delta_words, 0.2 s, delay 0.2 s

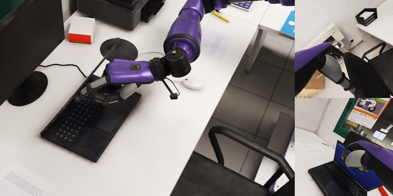R -87 1343 1125, -50 85 -15, -86 -50 1, 0, tips 57 137 166, 50 189 213, 9 70 112, -17 66 102, -39 66 95. L 697 1087 771, 0 100 0, 44 0 90, 168, tips 26 18 216, 37 -182 218, 7 -183 219, -22 -184 213, -49 -181 180. Camera 1511, 5 75 65, 100 -7 0

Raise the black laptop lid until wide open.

R left 69 up 41 away 37 tipaway 1 cw 2 tipright 4t500500500i501509497m500500500r500501500l500500500 L right 0
